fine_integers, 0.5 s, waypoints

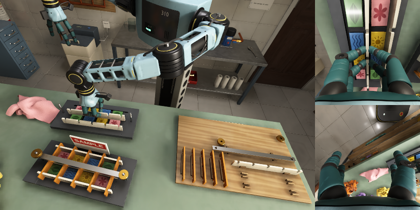R 382 -361 1096, 0 0 -100, 0 100 0, 112, tips 19 -66 131, 19 66 131, -19 66 131, -19 -66 131. L 511 -28 914, -4 1 -100, 87 49 -2, 0, tips 19 7 130, 19 -8 130, -19 -7 131, -19 8 131. Base. Camera 734 432 1500, -56 -35 -75, -60 80 7
38225,-36125,109602,-7,-31404,-10,11170,1858,-6590,13114,1857,6578,13118,-1857,6576,13119,-1857,-6575,13119,51087,-2764,91392,-15635,-26813,90,0,1865,746,12999,1857,-828,13032,-1857,-746,13124,-1857,812,13063,0,0,0

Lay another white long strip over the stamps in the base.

38305,-36161,109557,-7,-31397,-9,11170,1858,-6583,13116,1857,6567,13123,-1857,6567,13123,-1857,-6567,13123,50984,-2655,90626,-15791,-27062,237,0,1857,-1016,12046,1857,2003,11194,-1857,2343,11036,-1857,-2130,11131,-1,4,0
